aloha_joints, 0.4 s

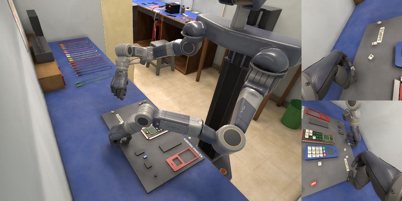R joints 57 67 -67 96 80 -78 -20, 506 -205 102, 0 1 -100, 64 77 1, 5, tips 18 33 106, 18 61 108, 6 43 74, -10 40 66, -22 39 60. L joints 15 67 -73 64 61 -56 2, 616 -15 11, 0 0 -100, -73 68 0, 3, tips 18 -33 106, 18 -59 108, 6 -44 72, -10 -40 64, -21 -39 58. Torso joints 471. Base. Camera 805 496 673, -44 -66 -61, -85 53 4
[0.255, 1.175, -1.282, 1.113, 1.065, -0.985, 0.038, 0.03, 0.018, -0.033, 0.106, 0.018, -0.059, 0.108, 0.006, -0.044, 0.072, -0.010, -0.040, 0.064, -0.021, -0.039, 0.058, 1.003, 1.163, -1.174, 1.671, 1.400, -1.361, -0.350, 0.05, 0.018, 0.033, 0.106, 0.018, 0.061, 0.108, 0.006, 0.043, 0.074, -0.010, 0.040, 0.066, -0.022, 0.039, 0.060, 0.471, 0.000, 0.000, 0.000]

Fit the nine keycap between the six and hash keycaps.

[0.302, 1.186, -1.268, 1.226, 1.102, -1.055, -0.001, 0.00, 0.018, -0.038, 0.104, 0.019, -0.055, 0.106, 0.007, -0.044, 0.068, -0.010, -0.040, 0.060, -0.020, -0.039, 0.054, 1.004, 1.163, -1.174, 1.672, 1.400, -1.361, -0.350, 0.05, 0.018, 0.033, 0.106, 0.018, 0.061, 0.108, 0.006, 0.043, 0.074, -0.010, 0.040, 0.066, -0.021, 0.039, 0.060, 0.471, 0.000, 0.000, 0.000]
